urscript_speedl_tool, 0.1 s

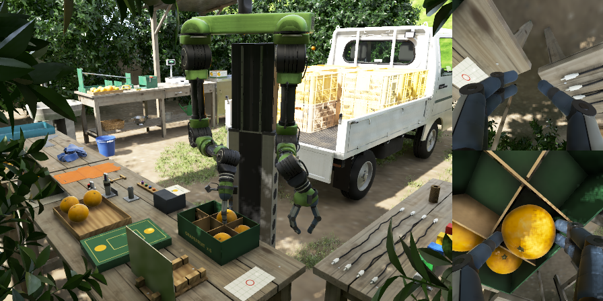R -4 670 1241, 1 100 3, 14 -3 99, 73, tips 0 -44 145, 12 47 147, -12 46 147. L 278 653 1104, -7 96 -26, 99 10 12, 29, tips 0 24 145, 12 -23 147, -12 -22 146. Base. Camera 1590, 0 30 95, 100 1 0

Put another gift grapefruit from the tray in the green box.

speedl(in_tool([0.055, 0.006, -0.111, 0.01, 0.02, 0.19]), a=5) # right
rq_move(101) # right
set_thumb([0.000, -0.018, 0.001]) # right
set_index([0.000, 0.000, 0.000]) # right
set_middle([0.000, 0.000, 0.000]) # right
speedl(in_tool([0.000, 0.000, 0.000, 0.00, 0.00, 0.00]), a=5) # left
rq_move(195) # left
set_thumb([0.000, 0.000, 0.000]) # left
set_index([0.000, 0.000, 0.000]) # left
set_middle([0.000, 0.000, 0.000]) # left
set_base([0.000, 0.000, 0.00])
